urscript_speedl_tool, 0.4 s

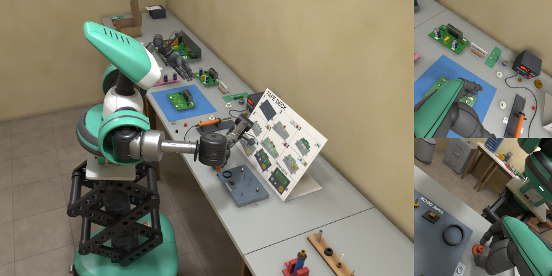R 67 1076 1246, -7 100 -3, -91 -8 -41, 9, tips 15 30 124, 15 65 125, 6 44 74, -10 40 66, -21 39 60. L -84 893 1727, 46 61 -65, -39 -52 -76, 96, tips 15 12 123, 21 -106 124, 4 -106 125, -13 -107 122, -28 -104 102. Base. Camera 1096, 1 60 80, 100 -2 0

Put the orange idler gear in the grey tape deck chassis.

speedl(in_tool([0.000, 0.000, 0.000, 0.00, 0.00, 0.00]), a=5) # right
rq_move(255) # right
set_thumb([0.001, 0.012, 0.000]) # right
set_index([0.001, -0.011, 0.000]) # right
set_middle([0.000, 0.000, 0.000]) # right
set_ring([0.000, 0.000, 0.000]) # right
set_little([0.000, 0.000, 0.000]) # right
speedl(in_tool([0.000, 0.000, 0.000, 0.00, 0.00, 0.00]), a=5) # left
rq_move(0) # left
set_thumb([0.000, 0.000, 0.000]) # left
set_index([0.000, 0.000, 0.000]) # left
set_middle([0.000, 0.000, 0.000]) # left
set_ring([0.000, 0.000, 0.000]) # left
set_little([0.000, 0.000, 0.000]) # left
set_base([0.000, 0.000, 0.000])
